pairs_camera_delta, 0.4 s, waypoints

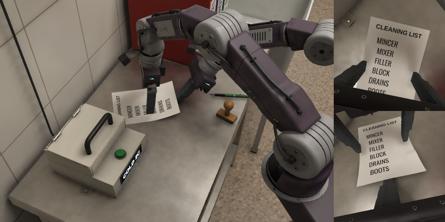R 39 -41 1169, -57 61 55, -15 -73 67, 0. L -60 -45 1143, -8 68 73, -16 -73 66, 104. Camera 856, 0 -67 -74

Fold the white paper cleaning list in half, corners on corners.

R: position x=+0 y=+0 z=+0 | L: position x=-80 y=+10 z=-7 rotation rx=-1.8 ry=-6.8 rz=+6.2
